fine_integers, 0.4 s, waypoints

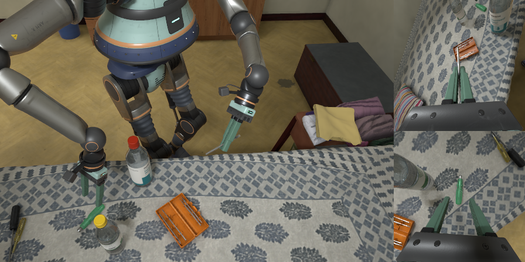R 252 -515 101, 3 -34 -94, -99 -11 1, 49. L 491 -169 231, 8 -69 -72, -84 34 -42, 4. Camera 730 -609 896, -39 50 -77, 76 64 3
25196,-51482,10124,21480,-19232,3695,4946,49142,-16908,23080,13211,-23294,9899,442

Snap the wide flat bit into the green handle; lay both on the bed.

25171,-51175,7195,21412,-19268,3692,4946,49141,-16902,23089,13208,-23292,9909,10
